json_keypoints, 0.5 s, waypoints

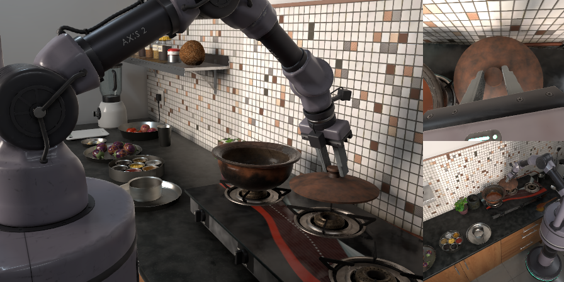R 717 85 223, 46 11 -88, 24 -97 1, 37. Camera -11 -653 559, 44 86 -26, 89 -46 0
{"arm": {"points": [662.2, 71.9, 328.9, 710.2, 112.0, 222.7, 723.8, 57.2, 223.1]}}

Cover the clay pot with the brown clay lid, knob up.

{"arm": {"points": [659.0, 64.5, 398.6, 710.3, 101.2, 293.9, 721.5, 56.2, 293.9]}}
